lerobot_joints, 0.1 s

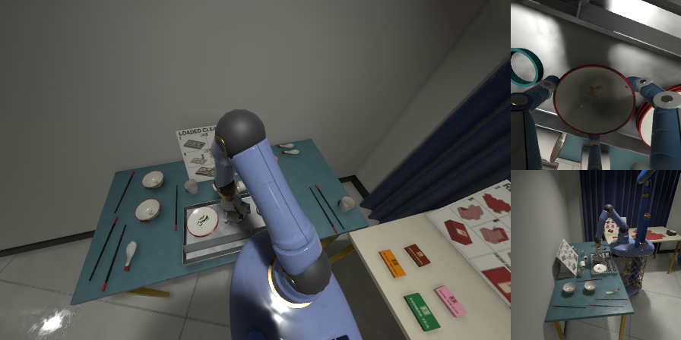R joints -26 38 1 125 -9 20 -43, 382 148 837, -2 -6 -100, 20 98 -7, 103, tips 0 -65 147, 50 25 147, -51 26 147. Torso joints 581. Base. Camera 14 134 1600, 61 -14 -78, -23 -97 0
{"j1.pos": -25.9, "j2.pos": 37.6, "j3.pos": 0.7, "j4.pos": 125.2, "j5.pos": -9.4, "j6.pos": 20.0, "j7.pos": -43.0, "grip.pos": 72, "thumb_x.pos": 0.0, "thumb_y.pos": -65.0, "thumb_z.pos": 147.1, "index_x.pos": 49.9, "index_y.pos": 25.1, "index_z.pos": 147.0, "middle_x.pos": -51.0, "middle_y.pos": 26.1, "middle_z.pos": 146.9, "t1.pos": 581.3, "forward.pos": 0.0, "left.pos": 0.0, "turn_left.pos": 0.0}

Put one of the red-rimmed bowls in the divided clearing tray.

{"j1.pos": -25.9, "j2.pos": 37.5, "j3.pos": 0.8, "j4.pos": 125.2, "j5.pos": -9.4, "j6.pos": 20.0, "j7.pos": -43.0, "grip.pos": 74, "thumb_x.pos": 0.0, "thumb_y.pos": -65.7, "thumb_z.pos": 147.1, "index_x.pos": 50.9, "index_y.pos": 25.6, "index_z.pos": 147.0, "middle_x.pos": -52.8, "middle_y.pos": 27.6, "middle_z.pos": 146.8, "t1.pos": 581.3, "forward.pos": 0.2, "left.pos": -0.2, "turn_left.pos": 0.0}
